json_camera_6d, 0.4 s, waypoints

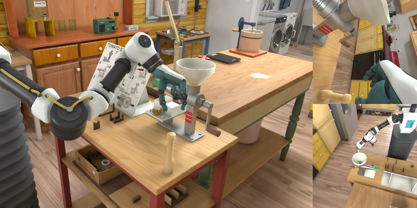R 58 9 896, 6 100 -4, 97 -5 23, 27, tips 15 18 125, 15 76 125, 6 43 74, -10 40 66, -21 39 60. Base. Camera 620, 4 -90 -43
{"arm": {"position": [0.058, 0.009, 0.896], "rotation": [-0.224, 0.056, 0.973, 0.973, -0.053, 0.227], "gripper": 0.027, "thumb": [0.015, 0.018, 0.125], "index": [0.015, 0.076, 0.125], "middle": [0.006, 0.043, 0.074], "ring": [-0.010, 0.040, 0.066], "little": [-0.021, 0.039, 0.060]}, "base": [0.000, 0.000, 0.000]}

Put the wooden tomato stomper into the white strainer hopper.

{"arm": {"position": [0.051, 0.073, 0.889], "rotation": [0.002, 0.075, 0.997, 0.999, 0.051, -0.006], "gripper": 0.027, "thumb": [0.015, 0.017, 0.125], "index": [0.015, 0.076, 0.125], "middle": [0.006, 0.044, 0.074], "ring": [-0.010, 0.040, 0.066], "little": [-0.021, 0.039, 0.059]}, "base": [0.000, 0.000, 0.000]}
